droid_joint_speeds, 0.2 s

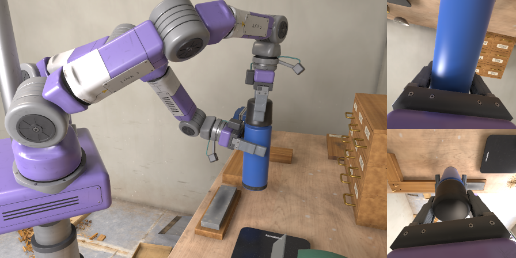R joints 12 51 36 59 -43 87 -124, 572 -171 281, -6 4 -100, -56 -83 0, 73. L joints -54 81 -45 96 -16 -62 35, 588 -186 183, 69 -69 -21, 71 70 0, 77. Torso joints 355. Camera 57 -859 530, 39 86 -33, 91 -42 -1

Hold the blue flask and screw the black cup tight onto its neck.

[-0.08, -0.16, -0.32, 0.15, 0.30, -0.27, 1.88, 0.32, 0.01, 0.01, 0.00, -0.01, 0.00, 0.00, 0.00, 0.29, 0.001]
